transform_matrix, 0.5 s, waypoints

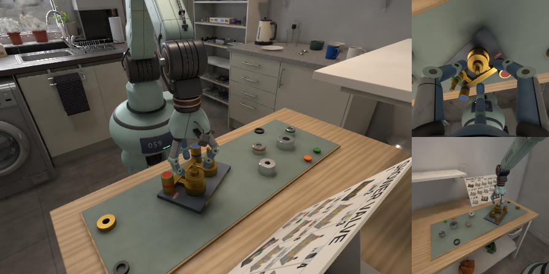R 463 -23 114, 0 0 -100, -57 -82 0, 56, tips 0 -36 146, 31 18 147, -31 18 146. Base. Camera 901 -203 469, -77 39 -51, 46 89 -2
matrix: 0.824 -0.567 0.001 0.463 -0.567 -0.824 0.003 -0.023 -0.001 -0.003 -1.000 0.114; gripper: 0.056; thumb: 0.000 -0.036 0.146; index: 0.031 0.018 0.147; middle: -0.031 0.018 0.146
base: 0.000 0.000 0.000

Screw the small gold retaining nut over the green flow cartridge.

matrix: 0.967 0.254 0.002 0.462 0.254 -0.967 -0.002 -0.100 0.001 0.002 -1.000 0.126; gripper: 0.055; thumb: 0.000 -0.035 0.146; index: 0.030 0.018 0.146
